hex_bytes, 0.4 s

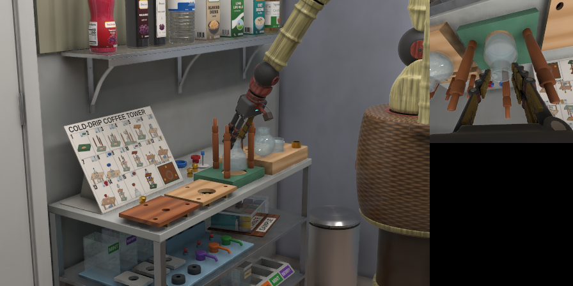R 67 511 2134, -36 87 35, -70 0 -71, 45. Base. Camera 657, 0 24 97, 100 0 0

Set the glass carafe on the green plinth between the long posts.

8217FC830800800800B2C800800800
